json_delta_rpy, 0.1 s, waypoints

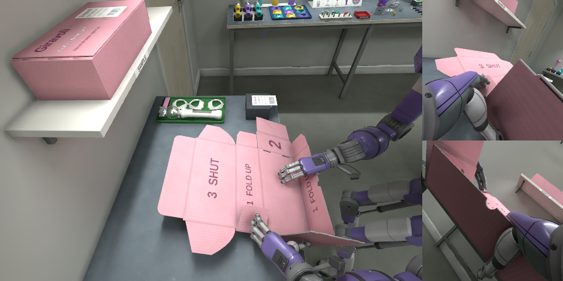R 374 158 806, 49 23 -84, 58 63 52, 88, tips 16 -6 124, 21 98 125, 4 97 125, -13 99 122. L 361 399 894, 7 -78 -62, -100 -1 -9, 96, tips 14 30 112, 21 -118 117, 4 -118 118, -12 -120 114. Base. Camera 374 705 1552, 37 -58 -73, -88 -48 -6

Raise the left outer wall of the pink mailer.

{"right": {"position": {"x": 6.2, "y": -1.2, "z": -11.4}, "rotation": {"roll": -0.8, "pitch": 0.4, "yaw": -0.6}, "grip": 0.94, "thumb": {"thumb_x": -0.6, "thumb_y": -0.2, "thumb_z": -0.5}, "index": {"index_x": 1.0, "index_y": 1.2, "index_z": -0.3}, "middle": {"middle_x": 0.0, "middle_y": 2.8, "middle_z": 0.0}, "ring": {"ring_x": 0.1, "ring_y": 0.8, "ring_z": -0.1}}, "left": {"position": {"x": -1.5, "y": 15.6, "z": 8.4}, "rotation": {"roll": -2.3, "pitch": -1.6, "yaw": 5.9}, "thumb": {"thumb_x": 2.0, "thumb_y": -14.4, "thumb_z": 7.7}, "index": {"index_x": -0.5, "index_y": 7.5, "index_z": 3.0}, "middle": {"middle_x": 0.0, "middle_y": 5.6, "middle_z": 2.0}, "ring": {"ring_x": -0.4, "ring_y": 5.0, "ring_z": 3.5}}, "base": {"forward": -0.7, "left": -0.4, "turn_left": 0.0}}
